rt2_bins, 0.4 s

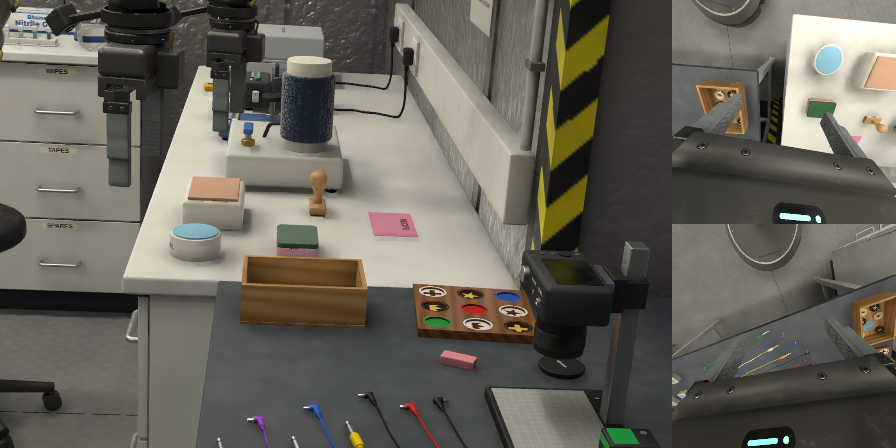R 382 61 269, 0 0 -100, 0 100 0, 110. L 393 501 220, 0 0 -100, 0 100 0, 110. Camera 679 -1018 576, -8 95 -31, 99 10 6

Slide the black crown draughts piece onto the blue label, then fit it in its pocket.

0 128 129 103 128 128 128 0 128 128 103 128 128 128 0
